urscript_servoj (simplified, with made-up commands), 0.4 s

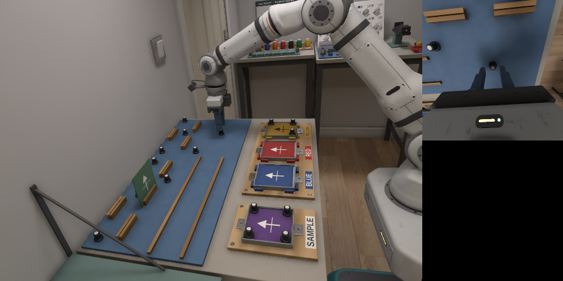R joints 22 36 82 0 62 -19, 626 -231 48, 1 -1 -100, -5 -100 1, 32. Torso joints 415. Base. Camera 403 676 506, 25 -84 -48, -97 -21 -13
servoj([0.3859, 0.6203, 1.4296, -0.0039, 1.0836, -0.3322])
rq_move(180)
set_torso([0.415])
set_base([0.000, 0.000, 0.0000])

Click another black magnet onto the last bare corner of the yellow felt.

servoj([0.3870, 0.6407, 1.4459, -0.0037, 1.0459, -0.3331])
set_base([0.000, 0.000, -0.0003])
